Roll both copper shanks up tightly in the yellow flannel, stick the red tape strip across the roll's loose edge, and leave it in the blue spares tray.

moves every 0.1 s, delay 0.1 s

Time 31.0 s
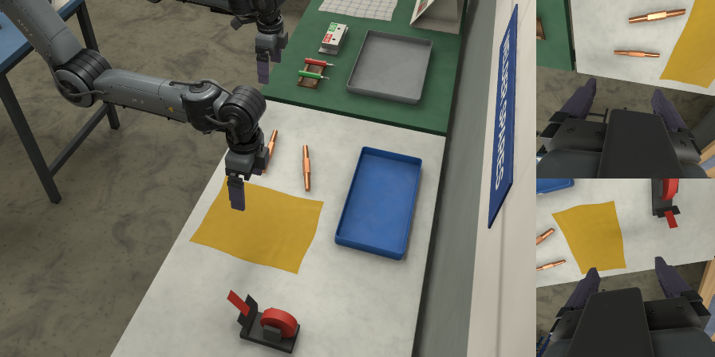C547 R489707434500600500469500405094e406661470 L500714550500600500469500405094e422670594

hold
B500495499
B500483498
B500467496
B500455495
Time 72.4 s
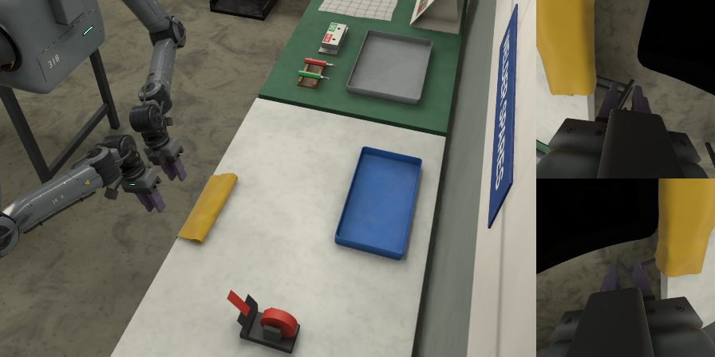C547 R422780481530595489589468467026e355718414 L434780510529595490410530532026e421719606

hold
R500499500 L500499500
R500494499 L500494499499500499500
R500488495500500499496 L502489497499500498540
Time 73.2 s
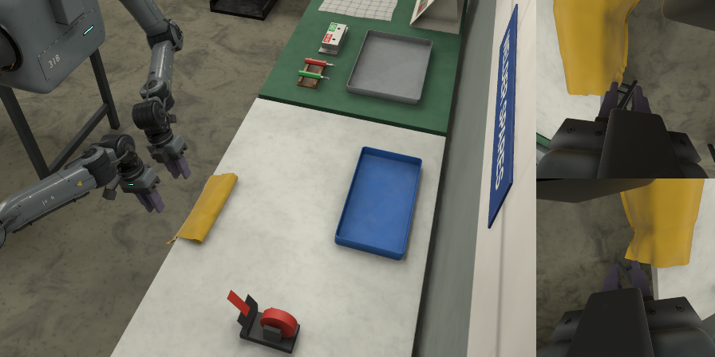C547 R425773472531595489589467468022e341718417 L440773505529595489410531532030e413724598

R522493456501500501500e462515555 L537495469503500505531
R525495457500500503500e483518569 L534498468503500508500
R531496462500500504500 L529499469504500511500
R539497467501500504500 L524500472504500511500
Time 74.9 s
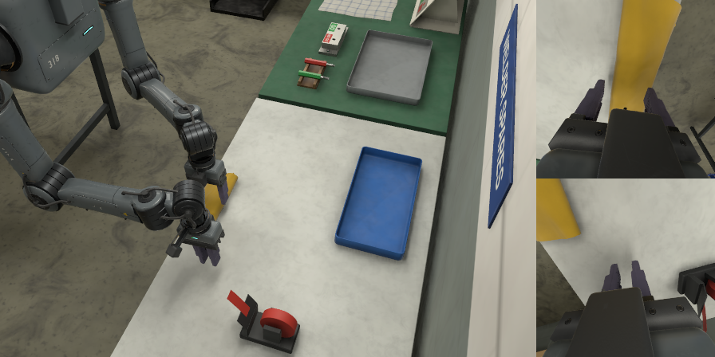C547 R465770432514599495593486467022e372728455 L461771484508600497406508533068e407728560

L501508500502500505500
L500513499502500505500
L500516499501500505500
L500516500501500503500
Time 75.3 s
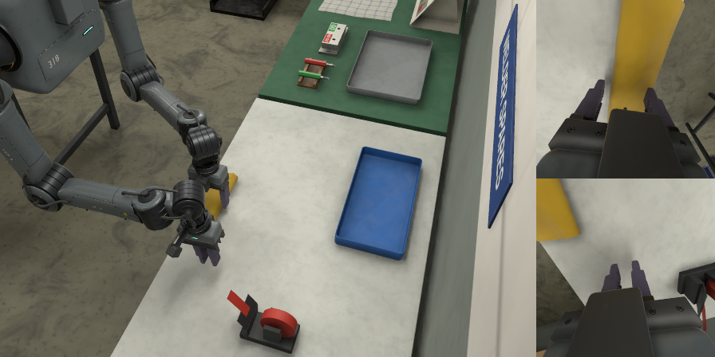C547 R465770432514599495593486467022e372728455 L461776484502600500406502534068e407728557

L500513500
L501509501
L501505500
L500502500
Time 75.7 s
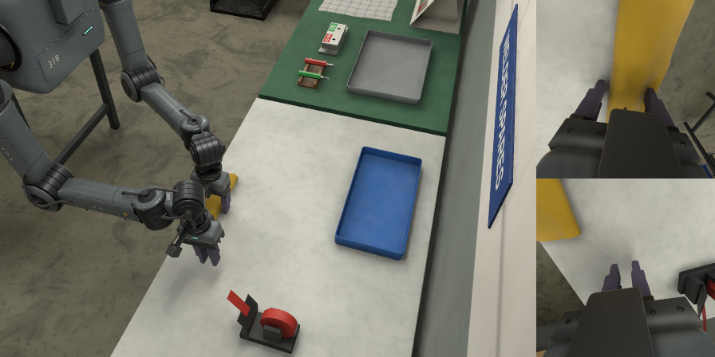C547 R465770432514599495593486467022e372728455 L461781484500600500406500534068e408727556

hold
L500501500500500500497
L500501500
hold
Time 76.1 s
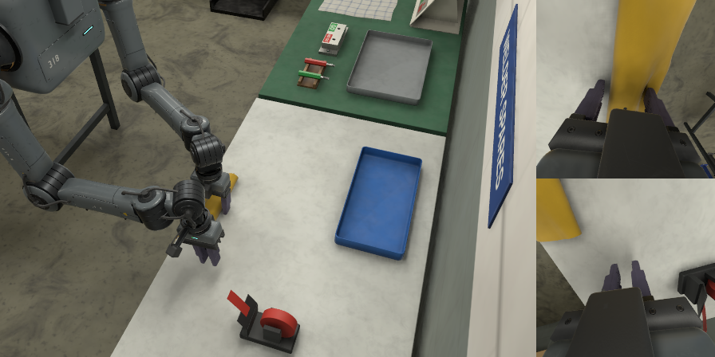C547 R465770432514599495593486467022e372728455 L461781484500600500406500534068e408727556

hold
hold
L500500500500500500497
hold
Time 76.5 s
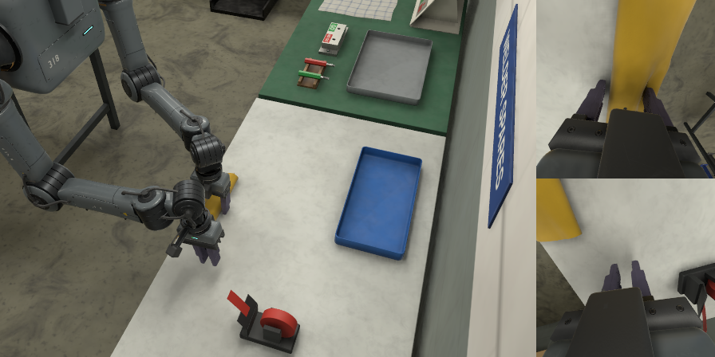C547 R465770432514599495593486467022e372728455 L461781484500600501406499534062e408727556

L500500500500500500497
hold
L500500500500500500497
hold
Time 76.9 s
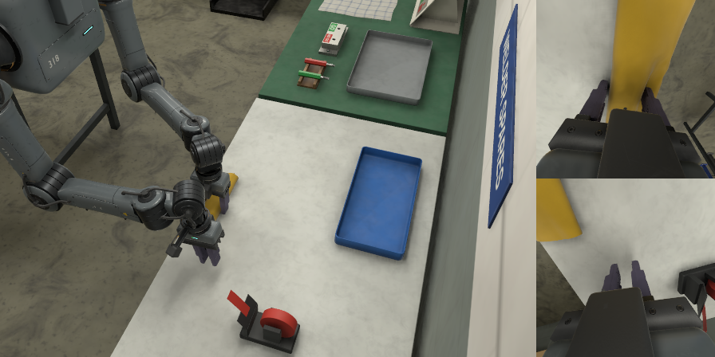C547 R465770432514599495593486467022e372728455 L461781484499600501406499534056e408727556

L500500500500500500497
hold
L500500500499500500497
hold
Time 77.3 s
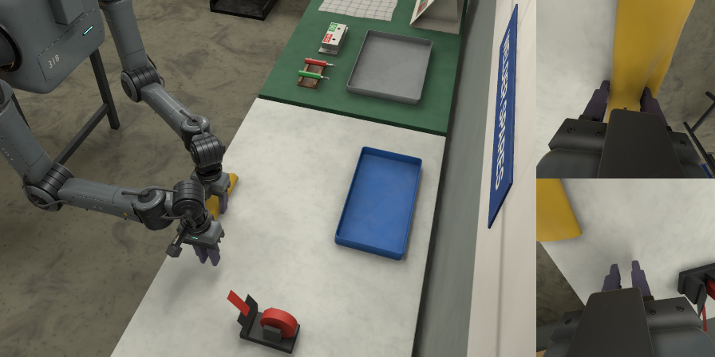C547 R465770432514599495593486467022e372728455 L461781484499600500406499534051e408727556

L500501500500500500497
hold
L500500500500500500497
hold
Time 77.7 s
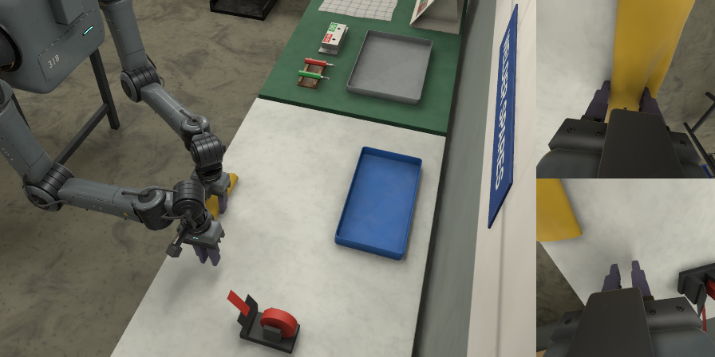C547 R465770432514599495593486467022e372728455 L461781484499600500406499534049e407727556

L500501500500500499497
hold
L500500500500500500497
L500500500
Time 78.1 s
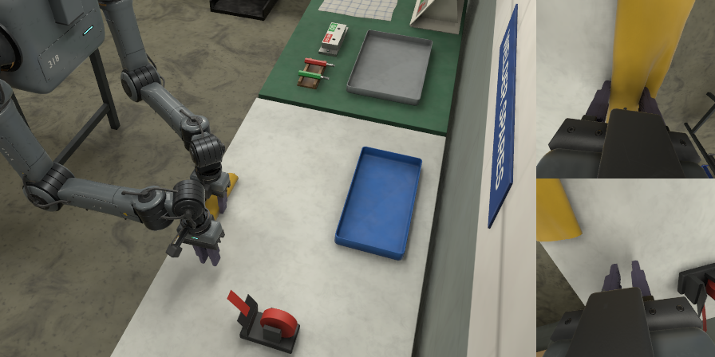C547 R465770432514599495593486467022e372728455 L461781484500600500406500534048e408727556

L500497500
L500493500
L501494500
L501498500500500500497
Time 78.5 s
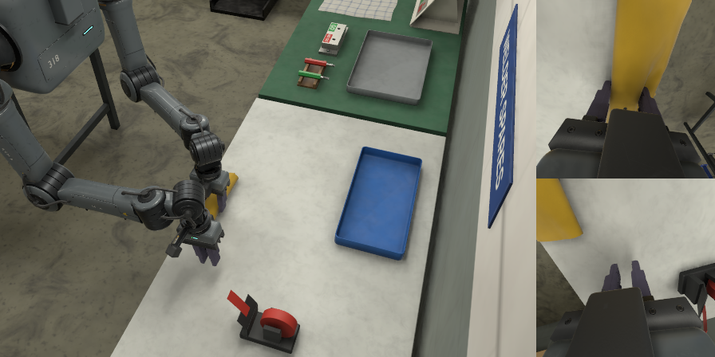C547 R465770432514599495593486467022e372728455 L461779484500600500406500534046e407727556

L501502500500500500497
L500504500
L500506500500500500497
L500506500
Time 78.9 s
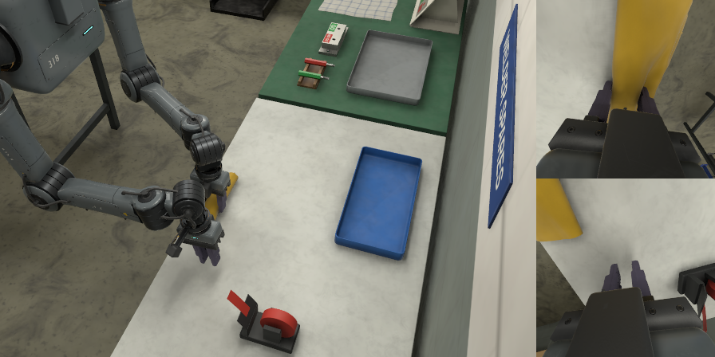C547 R465770432514599495593486467022e372728455 L461780484499600500406499534044e407727556

L500504500500500500497
R500500500
hold
hold
L500503501500500500490
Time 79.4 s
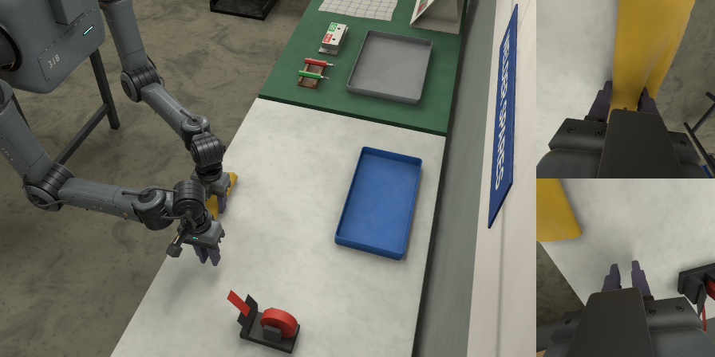C547 R465770432514599495593486467022e372728455 L461781484499600500406499534044e407727556

L500503501500500500490
L499503501500500500490
hold
hold
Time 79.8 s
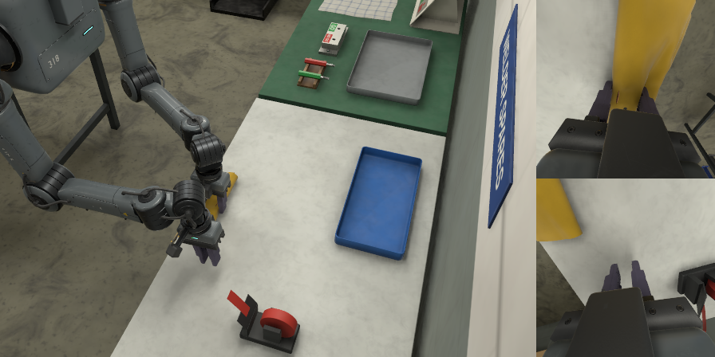C547 R465769432514599495593486467022e372728455 L462781484500600500406500534044e408727556

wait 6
L500499501
L500494500500500500500
L503484499500500498500
L507473497499500496500e505500504
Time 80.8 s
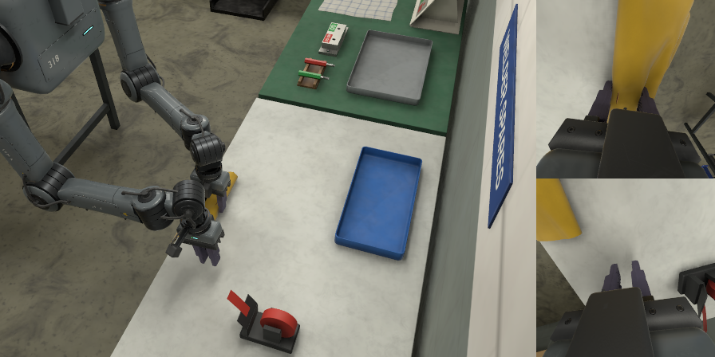C547 R465770432514599496593486467022e372728455 L462779484501600500406501534044e408727556

L512463495498500494500
L517461493497500493500
L528466489497500493500
L537472486498500494500
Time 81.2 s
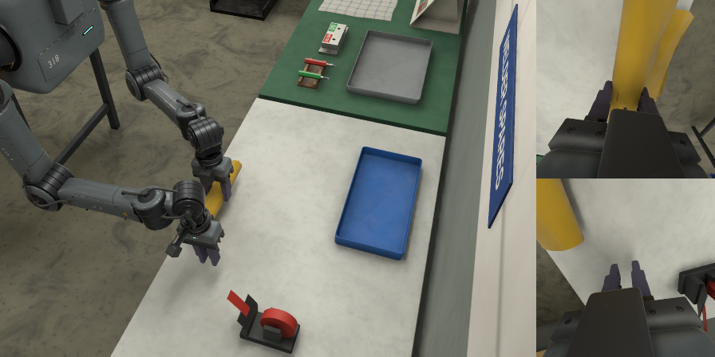C547 R465770432514599496593486467022e372728455 L468765482509600497406510534044e411727557

L544476484499500496500
L547479482499500497500
L548480482498500497500
L548480482498500497500
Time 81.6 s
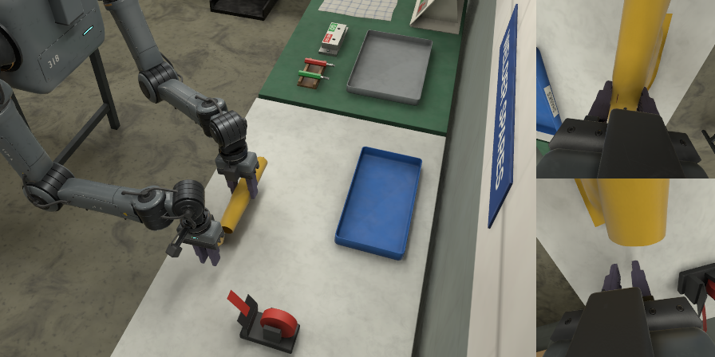C547 R465769432514599495593486467022e372728455 L487756475515599495407516533044e423722548

L548483483499500497500
L544487483499500497500
L530496489500500499500
L512505496501500501500
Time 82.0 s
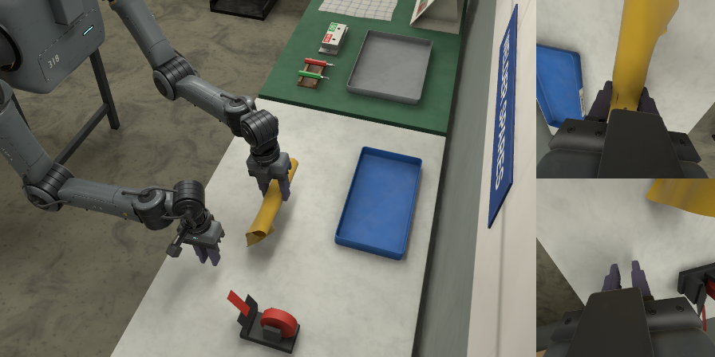C547 R465769432514599495593485467022e372728455 L508751467518598494408519533044e438710538

L489514504501500503500
L472518510501500504500
L465522513502500505500
L465524513502500506500
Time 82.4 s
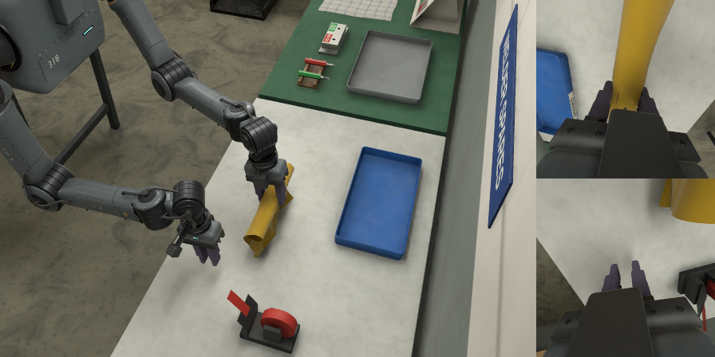C547 R465770432514599496593486467022e372728455 L499759471512599496407513534044e432714540

L467525512502500507500
L467526512503500507500
L468525512503500506500
L471522511502500504500
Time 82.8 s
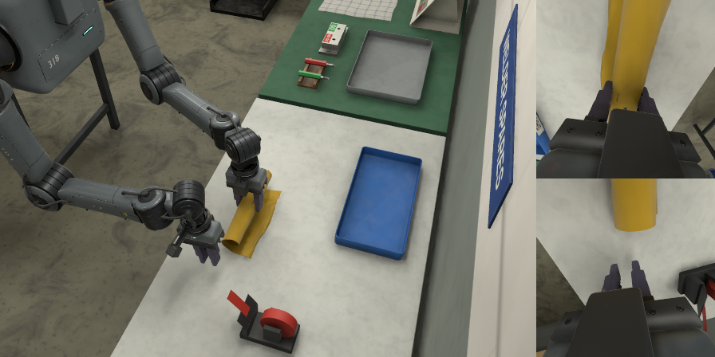C547 R465770432514599496593486467022e372728455 L485770475503600499406503534043e425719543

L475518510501500503500
L478514508
L482509506
L486506505
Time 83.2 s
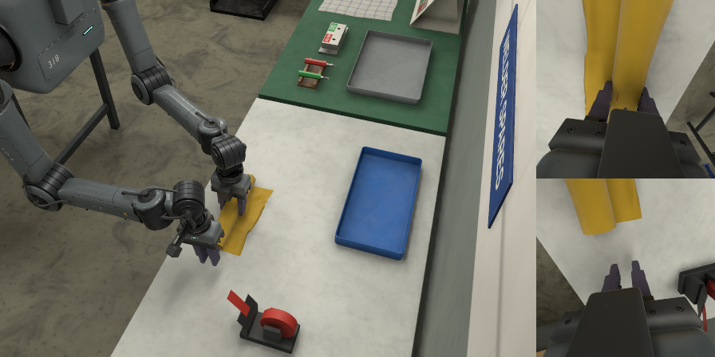C547 R465770432514599496593486467022e372728455 L473779480500600500406500534044e416724549

L490504503
L494502502
hold
hold
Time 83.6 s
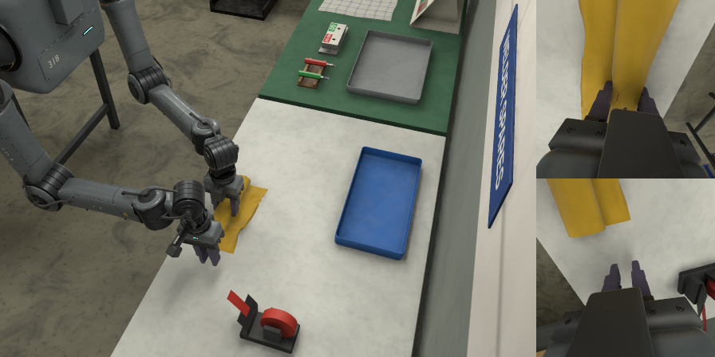C547 R465769432514599495593486467022e372728455 L470780481500600500406500534044e414725551

hold
L500498500500500500510
L500500500
hold
hold
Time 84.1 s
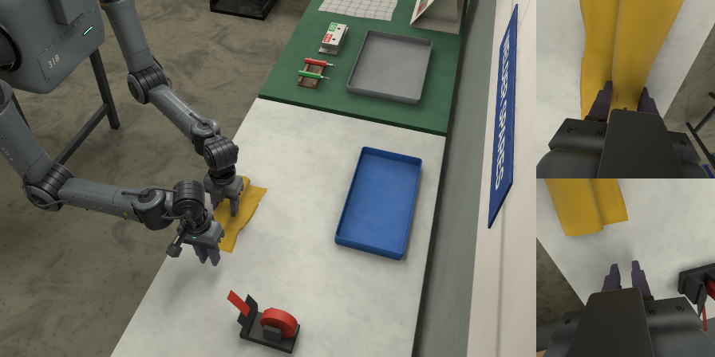C547 R465770432514599495593486467022e372728455 L470781481500600500406500534053e414725551

L500500501500500500507
hold
hold
hold
R504501505500500502500 L500494501
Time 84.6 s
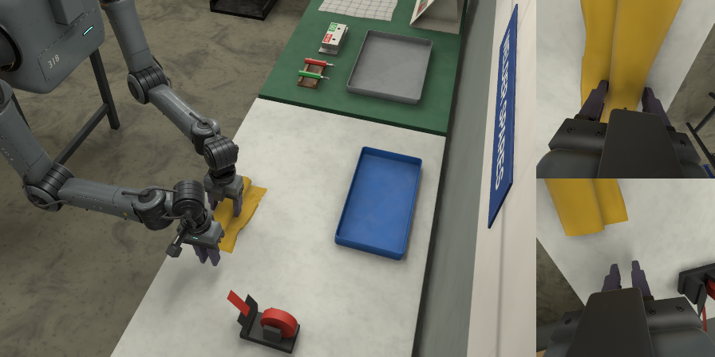C547 R465770432514599495593486467022e372728455 L470780481500600500406500534060e414725551

R508502512501500503500 L502486502500500500462
R513502521502501505500 L512481507
R517503528502500507500 L521481513
R519504531502500507500 L532487519
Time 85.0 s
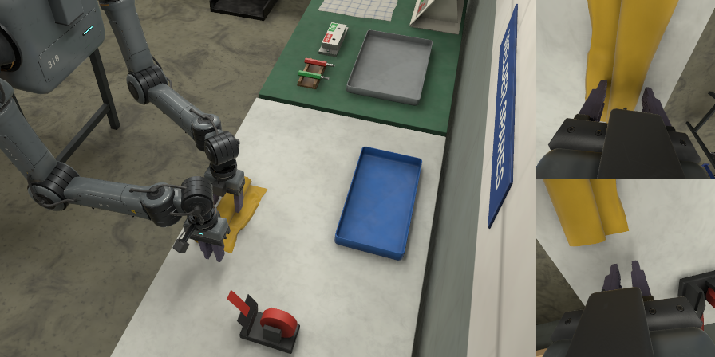C547 R468770437509600497594491466022e376727455 L472775482500600500406500534060e414725551

R517505531502500505500 L538495523
R513506528502500503500 L538502524
R510507526 L534506522
R507506520 L525506517
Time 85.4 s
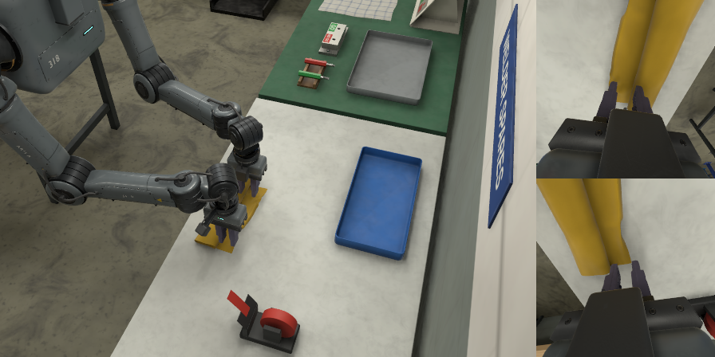C547 R475773450501600500594499466022e386724457 L488772492499600500406499534023e420723551

R504504512 L516504511
R502501505 L507502504
L503501501
R500500500
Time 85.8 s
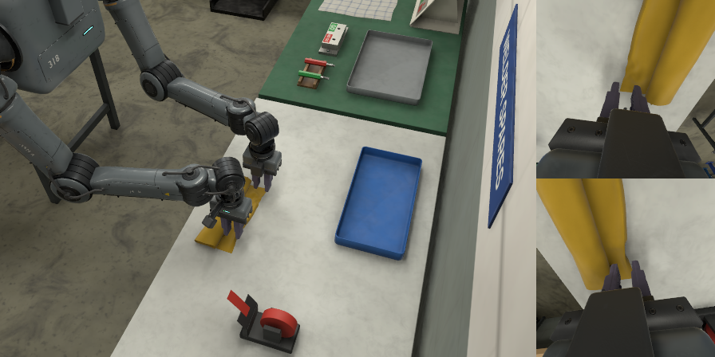C547 R477774457500600500594500466022e388723458 L496774497499600500406499534022e424722551

hold
R500501500 L499501500
R500505500 L499505500
R500511500 L500510500
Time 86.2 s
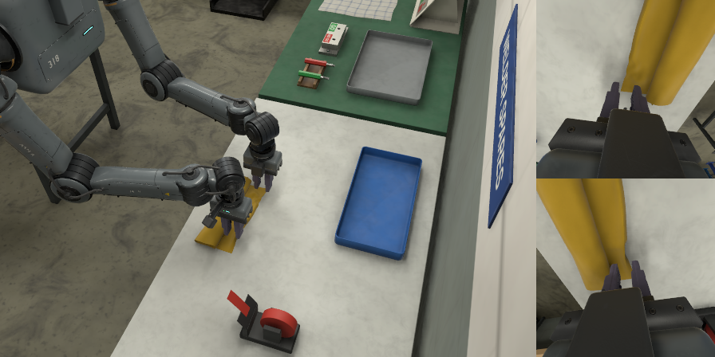C547 R477775457501600500594499466022e387723458 L496775497500600500406500534022e424722552

R500515500 L500515500
R501516499 L500517500
R501512499 L500513500
R500507500 L500506500
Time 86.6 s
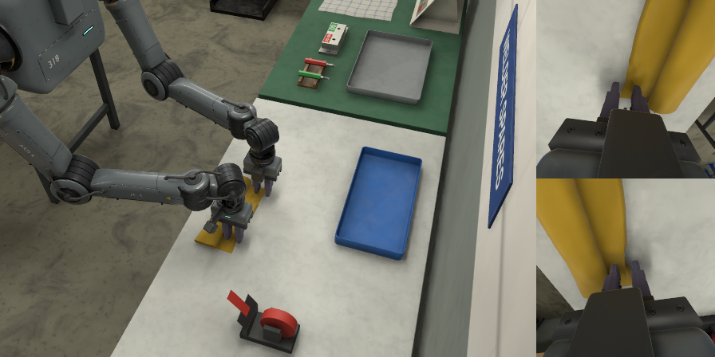C547 R478781456500600500594500466022e388723456 L496781497500600500406500534023e425722552

R499504501500500500478 L499504500500500500477
hold
hold
hold
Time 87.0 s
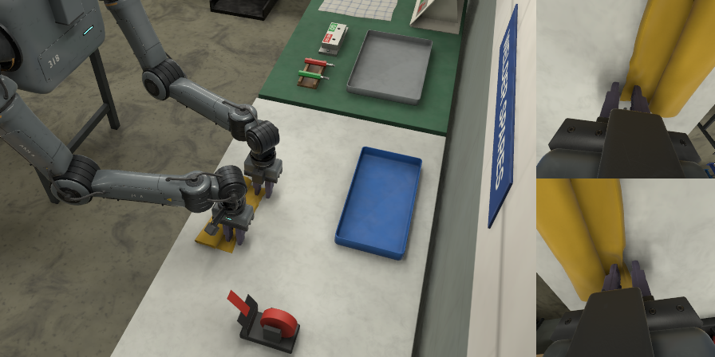C547 R478781456500600500594500466022e388723456 L496782497500600500406499534010e425722552

hold
hold
hold
hold
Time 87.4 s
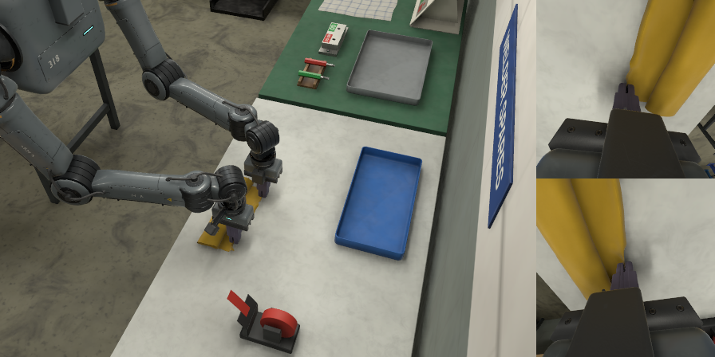C547 R478781457500600500594500466002e388723456 L496782497500600500406500534002e425722552

hold
R496504501 L496504502
R493504502 L493504503
R491504503 L491504504
R491504503 L491504504
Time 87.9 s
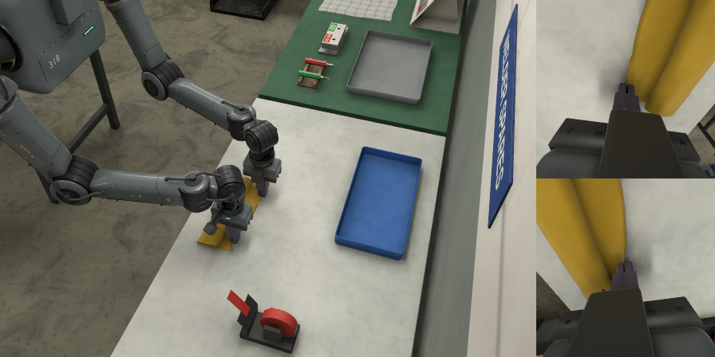C547 R477781457501600500594499466002e387724456 L495782497500600500406500534002e424723553

R493504502
hold
L496504502
hold
hold
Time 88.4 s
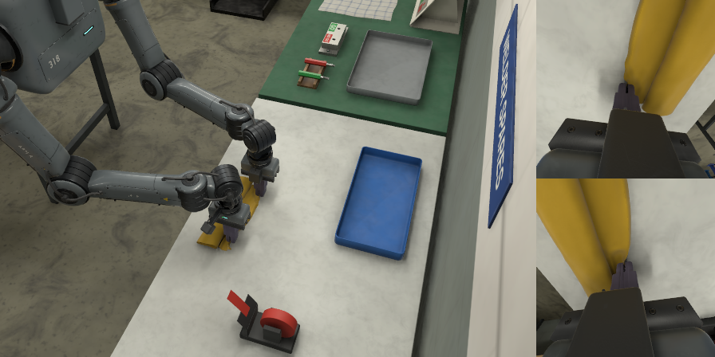C547 R476781457501600500594499466002e385724457 L494781498500600500406500534002e423723554

hold
R497500501 L497500501
R497496501 L496495501
R498487501 L496487501
R498481501 L497481501
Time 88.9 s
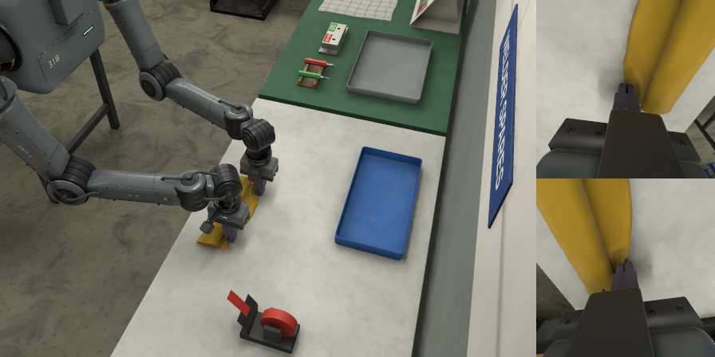C547 R475781457500600500594500466002e385724457 L493781498500600500406500534001e422723554

R493482503 L493481503
R488486504 L488483505
R483492506 L483489506
R481498507 L481494507e485506510
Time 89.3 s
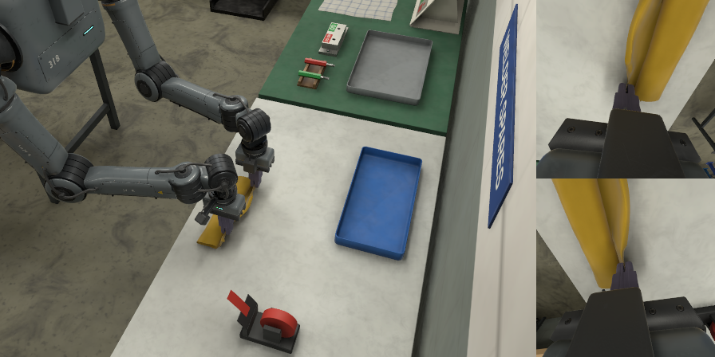C547 R471773459501600500594499466002e381726460 L489772500500600500406500534001e416725554

R481503506 L480500507e484506513
R484506506 L480504507
R489505504 L482507506
R494503502 L486508505
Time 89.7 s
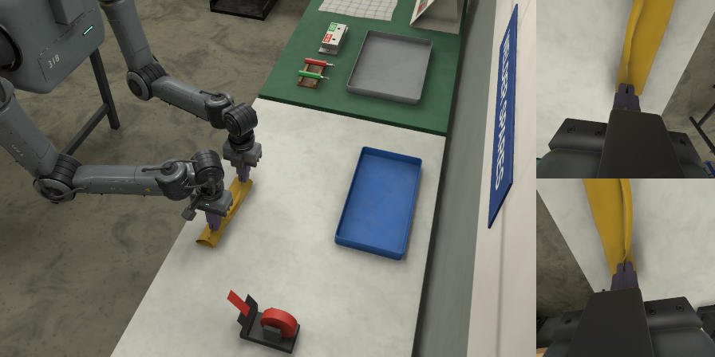C547 R464774462501600500594499466002e374728461 L480772503500600500406500534001e409728560

L491506504
R499501501500500500522 L494504502
hold
hold
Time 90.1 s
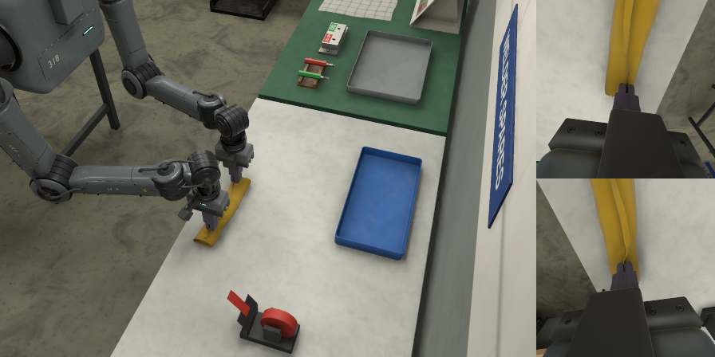C547 R463774462501600500594499466002e373728461 L476774504500600500406500534001e407728561

L500500500
hold
hold
hold
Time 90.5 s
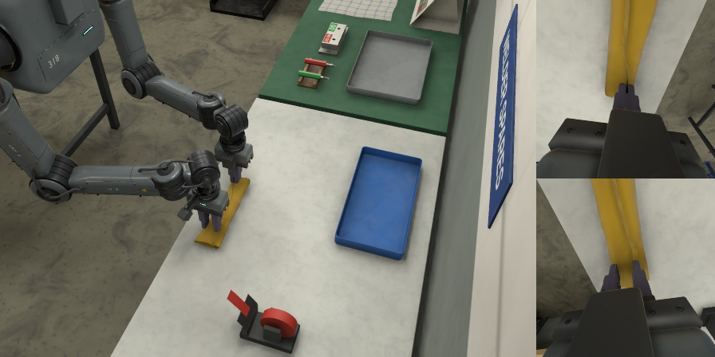C547 R462775462501600500594499466024e373728461 L476774504500600500406500534001e407728561

hold
R500499499
R498495498499500499500
R496491496498500496500
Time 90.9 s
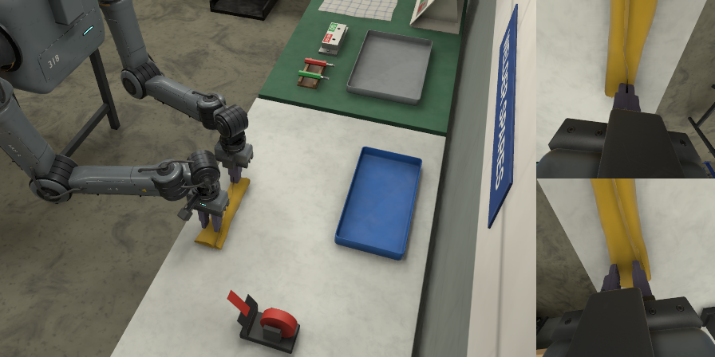C547 R462774462501600500594499466024e373728461 L476774504500600500406500534001e407728561

R493485488497500490500
R492480478495500485500
R496478468494500484500
R502479461494500484500
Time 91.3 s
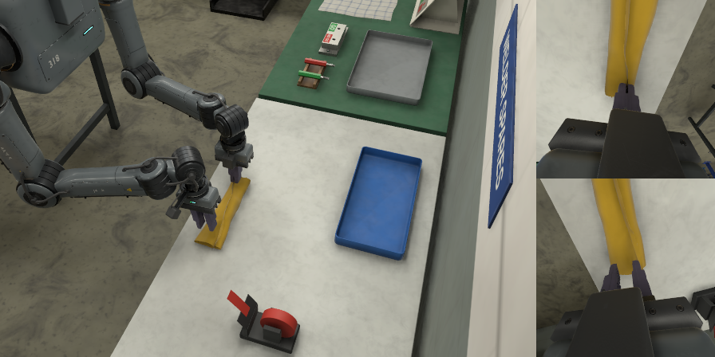C547 R460768457515599495593484466024e364729457 L476774504500600500406500534001e407728561

R509480455495499486500
R512481452496499489500
R514482451496500490500
R514482452496500490500
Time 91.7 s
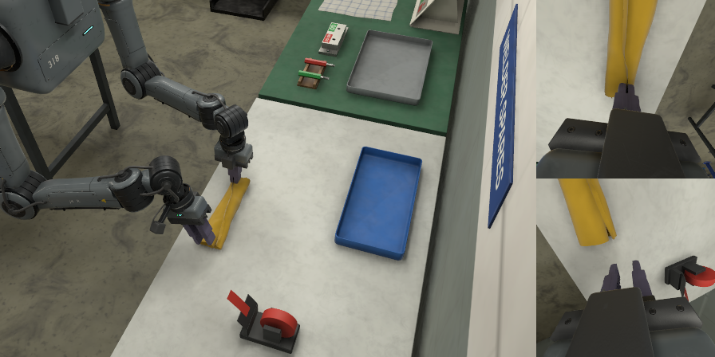C547 R464758435537592487587461469024e358729450 L476775504500600500406500534001e407728561

R513482451497499490500
R513482451497499490500
R514482453496500490500
R512483455496500491500e516498497
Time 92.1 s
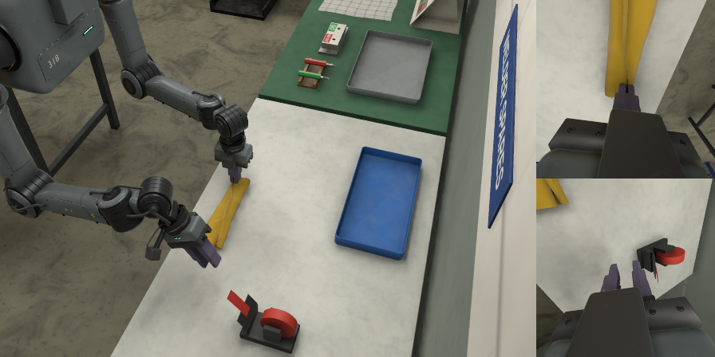C547 R470750413551585484580447472024e364729451 L476775504500600500406500534001e407728561

R509486464497500493500e515498500
R506491477498500496500
R503496489499500498500
L500500500
